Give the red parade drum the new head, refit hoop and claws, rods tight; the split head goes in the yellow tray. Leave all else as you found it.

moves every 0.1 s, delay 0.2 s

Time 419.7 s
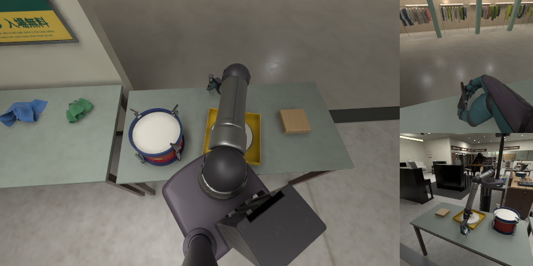C564 R519736452444579526544502590031t516523624i524569625m506569625r489542556l478542551e535623363 E467563

hold
hold
R493489490500494500500
R483475478500486500500
R473462467500478500500
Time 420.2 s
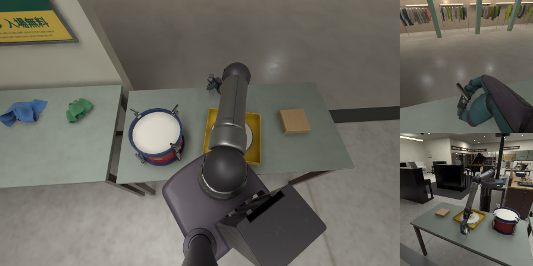C564 R519735451444579525543502590031t516523624i524569625m506569625r489542556l478542551e535622363 E467563

R467454460500473501500
R464452456500471501500
R463451455500470501500
R463451455500469500500
R462451455499469500500
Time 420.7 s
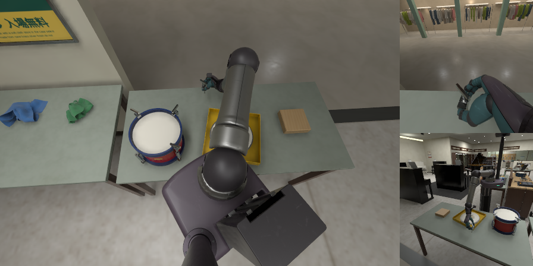C564 R507719436439579506511501599031t516523624i524569625m506569625r489542556l478542551e537603361 E467563

R462451455499469500500
R463452455499470501500m499493498r500501500
R463451455499470501500
R463451455500470501500
R462451455500470500500
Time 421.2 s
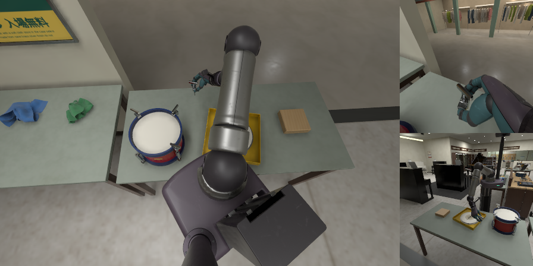C564 R492700418442579480470502595031t516523624i524569625m506569625r490543556l478542551e531585358 E467563

R461451455500470500500
R461452455499469500500
R461454454499469500500
R459462452499467500500e475476485
R456473448499466500500t501517496m501491497
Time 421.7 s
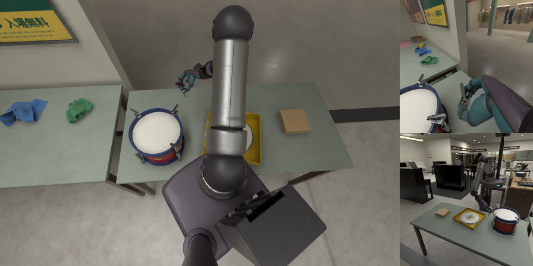C564 R477681400455579459434502575029t516524624i524567625m505569625r490543556l478542550e520570351 E467563

R453486446500464500500
R451496444500463500500
R450503443500462500500
R451507442499462500500e462510501
R451509442499462500500e461512500
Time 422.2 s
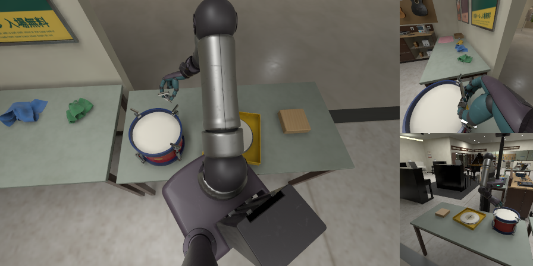C564 R460675378480579442406502535029t516525624i524567625m506569625r490543556l478542550e508566348 E467563

R451510442500463501500
R451510441500463501500
R451511441500463501500
R451511440500463500500e448519489
R452511440500463500500e447521486
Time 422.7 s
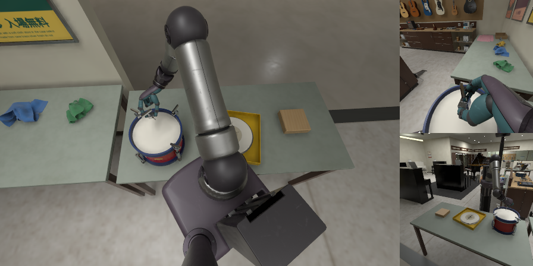C564 R441679355511579439401502484029t516525624i524567625m506569625r490543556l478542550e491571347 E467563

R452510440500463500500e440522478
R452510440500463500500e434524469
R457517445500466500500t500516496i499493498m500490497e433529464
R464526454500472500500e441535466
R477535469500481500500e453539473
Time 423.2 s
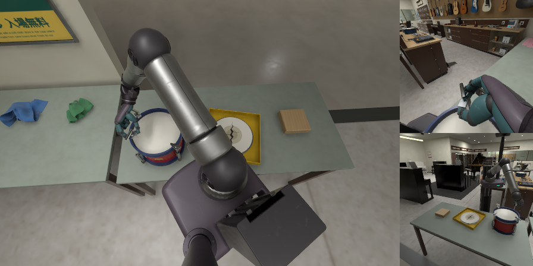C564 R423685332540579453422502437029t516525624i524567625m506569625r490543556l478542550e467580338 E467563

R491539485e469538486
R501538498500496501500
R507533506
R507524507
R506514505500500500500
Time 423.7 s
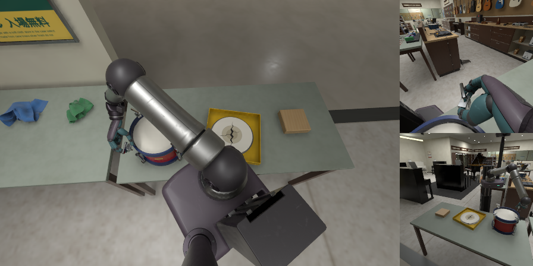C564 R418699326547579460434502425028t516524624i524566625m506569625r490543556l478542550e455594332 E467563

hold
R502501500
hold
hold
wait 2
R502499500
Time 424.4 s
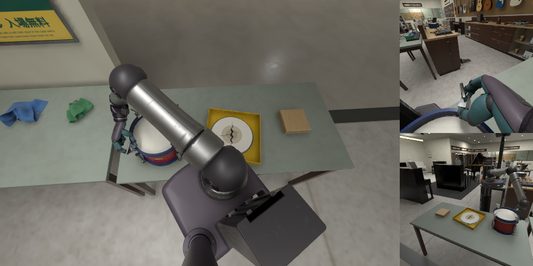C564 R419703327548578460434502425028t516524624i524566625m506569625r490543556l478542550e454597333 E467563

R503499501
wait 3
R501497499
R500490497
R498480496
R498468495
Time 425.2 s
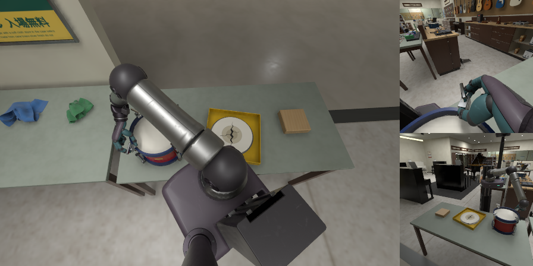C564 R420703327548578460434502425028t516524624i524566625m506569625r490543556l478542550e454597333 E467563

R500460496
R508453498500504500500e514460495
R519453500499510500500e524453499
R538460503499520500500e537448506
R554471505498529500500
